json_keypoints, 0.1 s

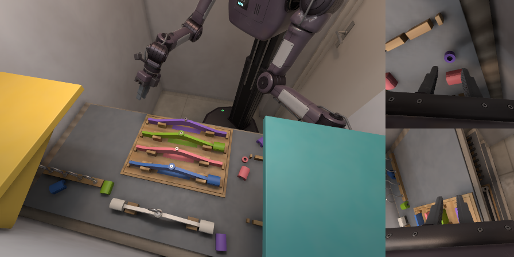R 643 -86 1006, 58 0 -82, -76 -37 -54, 24. L 328 590 939, 31 6 -95, -20 98 0, 42. Base. Camera 778 502 1595, -32 -44 -84, -81 59 -1
{"right": {"points": [573.2, -85.8, 1103.7, 659.3, -77.4, 1017.7, 626.1, -93.8, 994.1]}, "left": {"points": [291.2, 582.5, 1053.1, 321.9, 620.6, 939.2, 334.1, 559.9, 939.0]}, "base": [0.0, 0.0, 0.000]}

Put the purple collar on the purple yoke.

{"right": {"points": [573.0, -85.7, 1103.6, 659.1, -77.2, 1017.6, 625.9, -93.7, 994.0]}, "left": {"points": [293.8, 583.3, 1043.4, 323.5, 620.7, 929.0, 335.7, 560.0, 929.1]}, "base": [0.1, 0.0, 0.000]}
